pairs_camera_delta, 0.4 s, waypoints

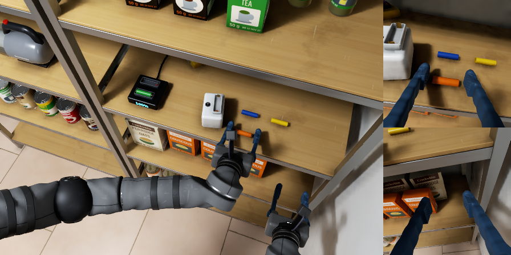R 283 190 963, 32 -48 82, 94 28 -20, 57. L 148 12 970, 33 -53 78, 94 28 -20, 63. Camera 1722, -4 -49 -87

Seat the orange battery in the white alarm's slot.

L: position x=+0 y=+0 z=+1 grip=-23
